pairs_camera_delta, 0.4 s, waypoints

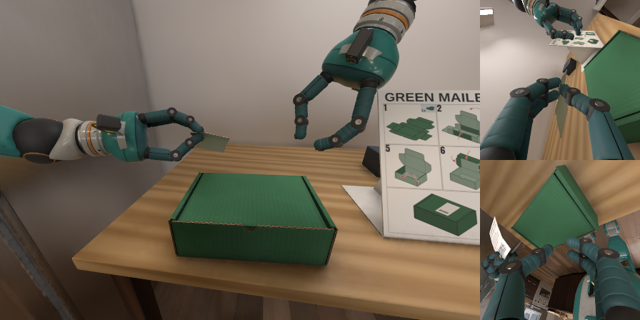R 116 -39 273, -44 85 28, 69 52 -51, 20, tips 0 -19 146, 12 18 147, -12 18 146. L -87 -49 334, 97 -8 24, 10 99 -8, 0, tips 0 6 145, 12 -6 146, -12 -8 147. Base. Head 8 23. Camera 271, 0 -92 -39

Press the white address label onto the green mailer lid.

R: position x=-28 y=-16 z=+32 rotation rx=+10.5 ry=-19.7 rz=-28.7 grip=+1 thumb thumb_x=+0 thumb_y=+0 thumb_z=+0 index index_x=+0 index_y=+1 index_z=+0 middle middle_x=+0 middle_y=+1 middle_z=+0 | L: position x=+74 y=+26 z=-48 rotation rx=+0.9 ry=+16.2 rz=+7.3 grip=+1 thumb thumb_x=+0 thumb_y=-5 thumb_z=-2 index index_x=+0 index_y=+6 index_z=-3 middle middle_x=+0 middle_y=+5 middle_z=-2 | base forward=+0 left=+0 turn_left=+0.0 | head pan=-0.1 tilt=+0.0
